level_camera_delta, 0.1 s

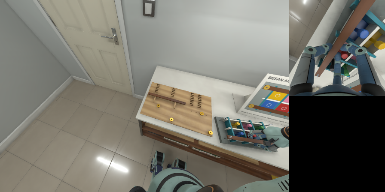R 637 603 84, -3 100 0, 15 1 99, 21, tips 0 -22 147, 14 10 146, -12 10 146. Base. Head 19 58. Camera 1473, 0 84 54, 100 0 0

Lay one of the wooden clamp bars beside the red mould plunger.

R502500499500500500485t500506498i498497499m502496498 B500500500
